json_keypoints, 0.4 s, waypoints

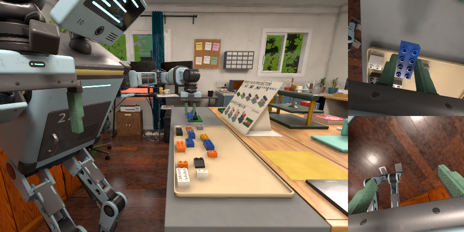R 404 -299 1002, -1 1 -100, 0 -100 -1, 110. L 395 447 884, -1 -1 -100, 92 39 -1, 30. Base. Camera 689 -438 1097, -39 89 -24, 91 41 1
{"right": {"points": [404.8, -299.2, 1122.2, 404.0, -233.6, 1002.6, 404.0, -363.6, 1001.9]}, "left": {"points": [395.4, 448.0, 1003.8, 417.8, 456.5, 883.6, 371.3, 437.0, 884.1]}, "base": [0.0, 0.0, 0.000]}

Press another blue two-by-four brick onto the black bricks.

{"left": {"points": [378.6, 581.5, 1003.3, 386.8, 585.6, 883.3, 368.4, 577.7, 883.4]}}
